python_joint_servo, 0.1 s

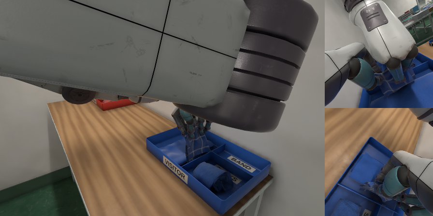R joints 80 19 -90 71 82 -68 -39, 733 2 118, 6 -42 -91, 2 91 -42, 0, tips 19 45 154, 30 62 155, 6 64 156. L joints 59 8 -28 40 89 -82 -83, 803 0 120, -7 -42 -90, -3 91 -42, 0, tips 19 -46 153, 29 -63 155, 7 -63 153. Torso joints 569. Base. Camera 275 -446 477, 55 76 -36, 81 -58 1
right.servo_j([1.403, 0.333, -1.566, 1.237, 1.428, -1.195, -0.683])
right.gripper.move(0.000)
right.move_thumb(0.019, 0.045, 0.154)
right.move_index(0.030, 0.062, 0.155)
right.move_middle(0.006, 0.064, 0.156)
left.servo_j([1.038, 0.148, -0.495, 0.694, 1.559, -1.423, -1.452])
left.gripper.move(0.000)
left.move_thumb(0.019, -0.046, 0.153)
left.move_index(0.029, -0.063, 0.155)
left.move_middle(0.007, -0.063, 0.153)
torso.move(0.569)
base.move(0.000, 0.000, 0.000)

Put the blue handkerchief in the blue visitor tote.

right.servo_j([1.396, 0.312, -1.567, 1.222, 1.418, -1.190, -0.676])
right.move_thumb(0.026, 0.080, 0.139)
right.move_index(0.028, 0.041, 0.144)
right.move_middle(0.006, 0.051, 0.149)
left.servo_j([1.038, 0.156, -0.489, 0.678, 1.562, -1.433, -1.472])
left.move_thumb(0.025, -0.079, 0.139)
left.move_index(0.028, -0.039, 0.144)
left.move_middle(0.007, -0.054, 0.149)
